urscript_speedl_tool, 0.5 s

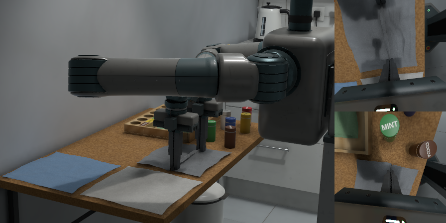R 121 592 1764, 0 100 0, 89 -1 -46, 2. L 33 592 1598, 0 100 0, 88 0 -47, 2. Base. Camera 1365, 0 26 97, 100 -1 0

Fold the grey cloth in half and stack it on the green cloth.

speedl(in_tool([0.001, -0.002, -0.050, 0.00, 0.00, 0.00]), a=5) # right
rq_move(255) # right
speedl(in_tool([0.002, -0.002, -0.050, 0.01, 0.00, 0.00]), a=5) # left
rq_move(255) # left
set_base([0.000, 0.000, 0.000])
